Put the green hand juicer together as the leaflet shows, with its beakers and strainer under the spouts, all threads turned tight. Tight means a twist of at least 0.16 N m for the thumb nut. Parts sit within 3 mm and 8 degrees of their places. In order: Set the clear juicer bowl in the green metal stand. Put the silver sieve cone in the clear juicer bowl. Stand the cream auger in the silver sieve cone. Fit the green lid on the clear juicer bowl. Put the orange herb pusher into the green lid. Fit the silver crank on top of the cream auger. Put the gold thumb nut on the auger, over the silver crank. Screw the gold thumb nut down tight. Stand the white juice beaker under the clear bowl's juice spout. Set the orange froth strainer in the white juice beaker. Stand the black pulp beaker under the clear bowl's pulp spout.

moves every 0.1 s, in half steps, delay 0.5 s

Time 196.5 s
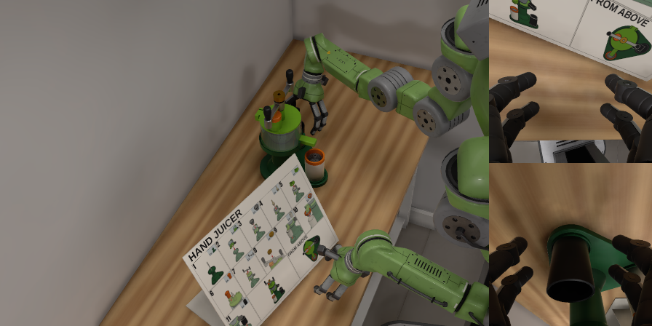C547 R516872635480595476577500436089t519447647i518552647m482552647r482447647e572800587 L523870487464587532539483590072t519544646i518456647m482456647r482543647e611820427

Re499502503
hold
hold
hold
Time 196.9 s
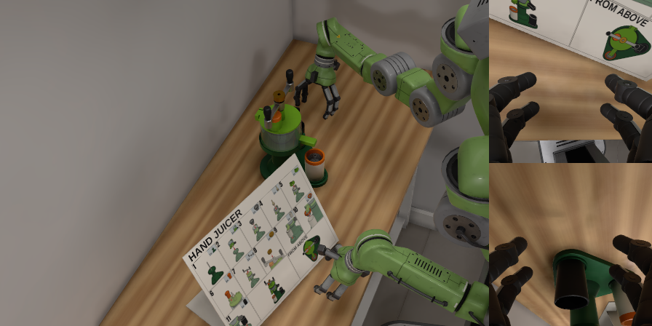C547 R525868646481595474578499437090t519447647i518553647m482553647r482447647e573796595 L523870487464587532539483590072t519544646i518456647m482456647r482543647e611820427

hold
hold
hold
hold
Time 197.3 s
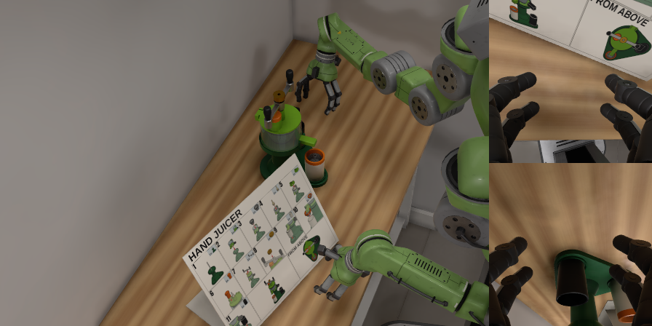C547 R526867647481595475578499437090t519447647i518553647m482553647r482447647e573796595 L523870487464587532539483590072t519544646i518456647m482456647r482543647e611820427

hold
hold
hold
hold
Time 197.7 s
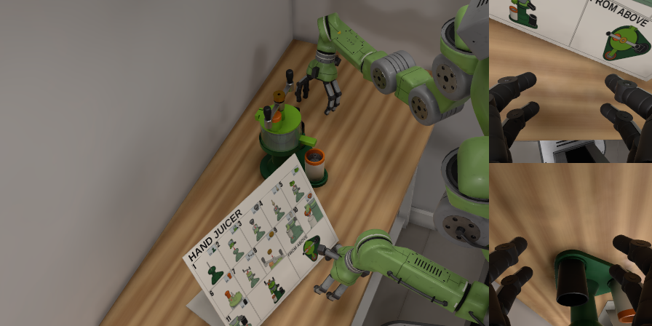C547 R526867647481595475578499437090t519447647i518553647m482553647r482447647e573796595 L523870487464587532539483590072t519544646i518456647m482456647r482543647e611820427

hold
hold
hold
hold
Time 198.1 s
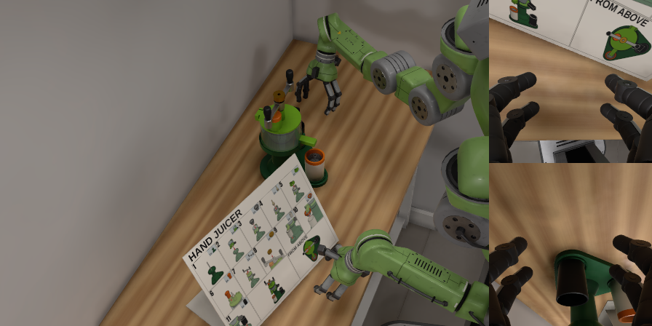C547 R526867647481595475578499437090t519447647i518553647m482553647r482447647e573796595 L523870487464587532539483590072t519544646i518456647m482456647r482543647e611820427

done
